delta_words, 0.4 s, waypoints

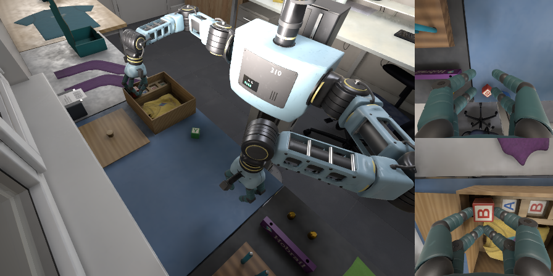R -292 628 768, -14 98 -14, 75 20 63, 29, tips 19 -23 131, 19 22 131, -19 5 131, -19 -6 130. L 121 560 270, 0 100 0, -61 0 79, 26, tips 19 21 131, 19 -21 131, -19 -21 131, -19 21 131. Base. Camera 716, 3 78 63, 100 -4 0

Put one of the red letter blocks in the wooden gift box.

R down 1 cw 1 close 1t500498500i500501500m500501500r500498500 L down 1 tipaway 1t500499500i500500500m500500500r500501500 B500500500
